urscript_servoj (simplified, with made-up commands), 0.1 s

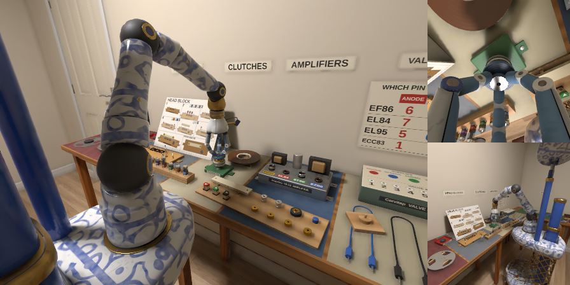R joints -39 32 -41 104 26 54 141, 506 61 872, 0 0 -100, -90 -43 0, 22, tips 0 -19 145, 17 10 146, -16 9 146. Torso joints 458. Base. Camera -156 -399 1220, 76 55 -35, 57 -82 -4
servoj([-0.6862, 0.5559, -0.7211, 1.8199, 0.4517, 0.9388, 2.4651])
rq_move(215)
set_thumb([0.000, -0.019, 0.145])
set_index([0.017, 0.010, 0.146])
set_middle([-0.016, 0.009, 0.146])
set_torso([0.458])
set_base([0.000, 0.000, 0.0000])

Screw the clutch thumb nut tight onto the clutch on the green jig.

servoj([-0.7395, 0.5804, -0.7925, 1.8184, 0.4937, 0.9553, 2.7308])
rq_move(242)
set_thumb([0.000, -0.016, 0.144])
set_index([0.013, 0.008, 0.144])
set_middle([-0.012, 0.006, 0.144])
set_base([0.000, 0.000, -0.0002])
